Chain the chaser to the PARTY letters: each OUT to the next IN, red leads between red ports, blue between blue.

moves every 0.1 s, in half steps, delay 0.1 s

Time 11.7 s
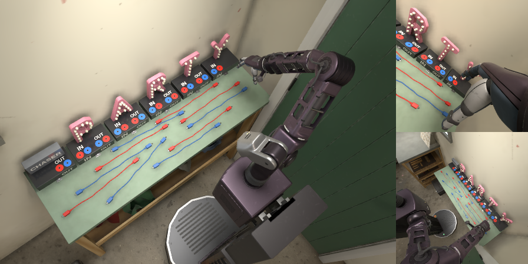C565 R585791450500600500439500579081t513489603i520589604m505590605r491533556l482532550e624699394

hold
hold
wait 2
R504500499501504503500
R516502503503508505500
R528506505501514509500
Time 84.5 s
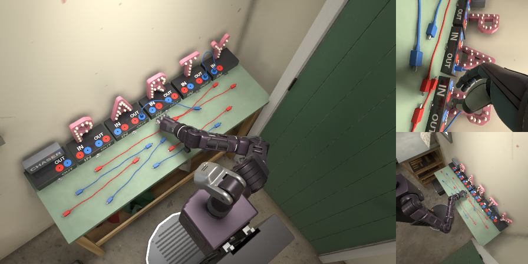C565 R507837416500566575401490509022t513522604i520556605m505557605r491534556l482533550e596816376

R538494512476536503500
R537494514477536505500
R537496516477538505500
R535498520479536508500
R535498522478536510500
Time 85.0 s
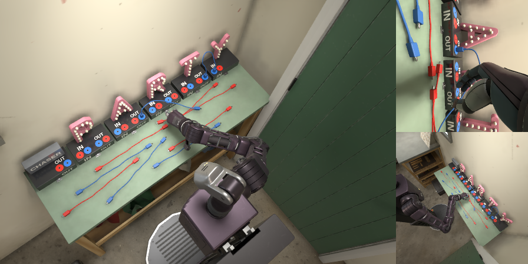C565 R517837420518580558409491540022t513522604i520556605m505557605r491534556l482533550e595817375

R532498523480536510500
R532498525480536510500
R529498526481536513500e509476524
R530498529482536515500e527442551
R531498533482536515500e531434554
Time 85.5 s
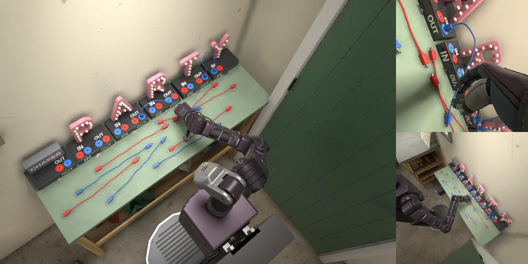C565 R525837426523590537426491567022t513522604i520556605m505557605r491534556l482533550e597813379

R531500535484536516500e522452537
R527500534484536518500e511474516
R527500534486536518500e508486507
R525502533487536521500e512482508
R527504534489536522500e517472514
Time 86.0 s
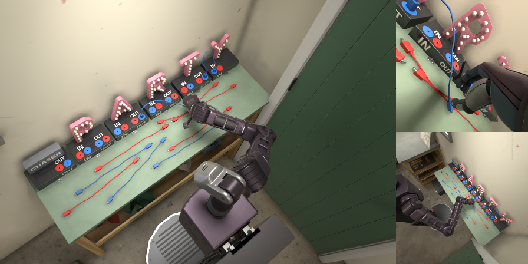C565 R532838434517597518451492587022t513522604i520556605m505557605r491534556l482533550e600805384

R527506534491536522500e518472514
R525506532491536520500e513486504
R522514524493536521500e506502496
R517518518495534522500
R511514512498522514500
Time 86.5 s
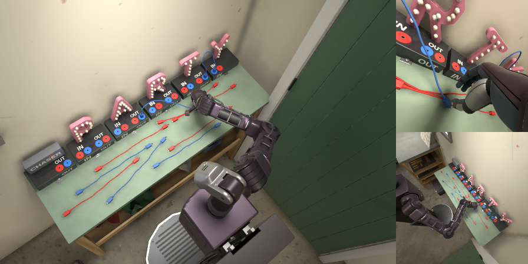C565 R537841441502600508481493598022t513522604i520556605m505557605r491534556l482533550e603803385

hold
hold
R499500497500500500500
hold
R499512497501502498500
R498534499502502494500
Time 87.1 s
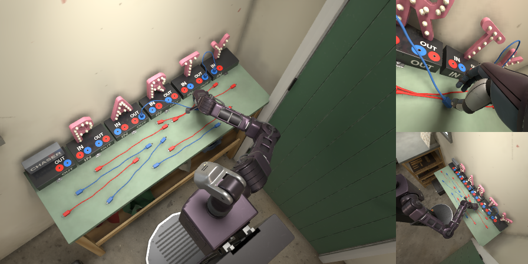C565 R538842442500600507485493599022t513522604i520556605m505557605r491534556l482533550e603803385

R497550501500504494500
R499550502502504494500
R499540502501502496500
R500530500
R498520499
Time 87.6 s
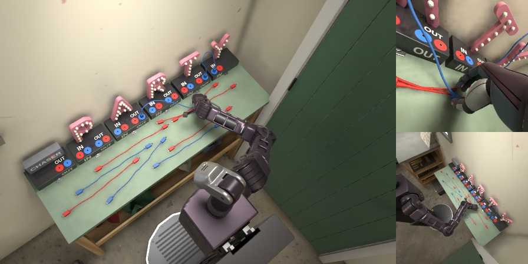C565 R538853442504600508487493599022t513522604i520556605m505557605r491534556l482533550e599808383

hold
hold
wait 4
R500496500
hold
hold
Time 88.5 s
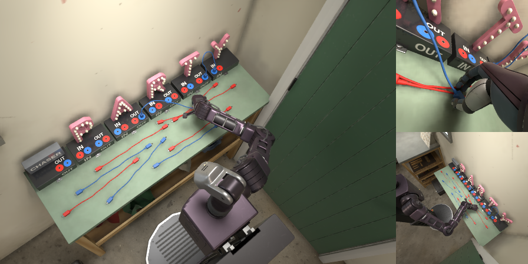C565 R538853442504600508487493599022t513522604i520556605m505557605r491534556l482533550e599808382

hold
Rt500504500i500495500m500496500
hold
Rt500504500i500495500
Rt500504500i500495500m500496500
Rt500504500i500495500m500496501
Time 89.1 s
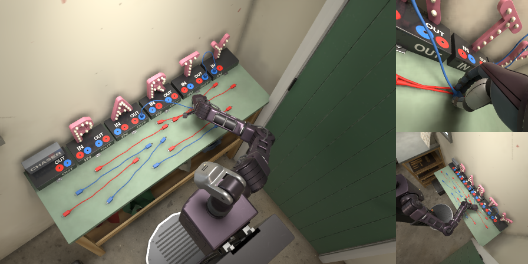C565 R538853442504600508487493599012t513527604i520550605m505552605r491534556l482533550e599808382

Rt500502500i500494500
Rt500499500i500494500m500501500
Rt500502499i500497499m500498499
Rt501511497i499497498m500495498r500500499l500500499
Rt502518494i498495497m500492497r500500497l500500498
